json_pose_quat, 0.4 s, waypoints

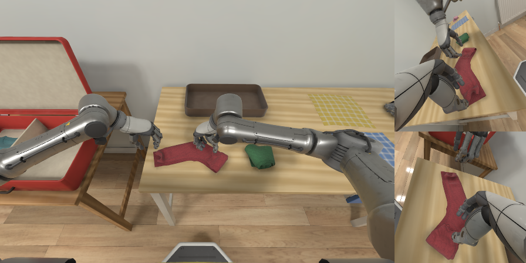R 513 -42 901, -13 -23 -96, 50 82 -27, 42, tips 14 22 134, 25 80 135, 6 80 135, -12 81 131. L 507 193 929, 0 0 -100, -27 96 0, 36, tips 14 -24 135, 25 -77 136, 6 -77 135, -12 -77 131. Base. Head 0 50. Camera 132 1 1468, 64 0 -77, 0 -100 0
{"right": {"position": [0.513, -0.042, 0.901], "rotation": [0.033, -0.267, -0.954, 0.131], "gripper": 0.042, "thumb": [0.014, 0.022, 0.134], "index": [0.025, 0.080, 0.135], "middle": [0.006, 0.080, 0.135], "ring": [-0.012, 0.081, 0.131]}, "left": {"position": [0.507, 0.193, 0.929], "rotation": [0.002, -0.137, 0.991, 0.000], "gripper": 0.036, "thumb": [0.014, -0.024, 0.135], "index": [0.025, -0.077, 0.136], "middle": [0.006, -0.077, 0.135], "ring": [-0.012, -0.077, 0.131]}, "base": [0.000, 0.000, 0.000], "head": [0.001, 0.874]}

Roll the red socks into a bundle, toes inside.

{"right": {"position": [0.495, -0.068, 0.901], "rotation": [-0.030, -0.273, -0.956, -0.105], "thumb": [0.014, 0.021, 0.134]}, "left": {"gripper": 0.037, "thumb": [0.014, -0.024, 0.134], "ring": [-0.012, -0.078, 0.131]}}
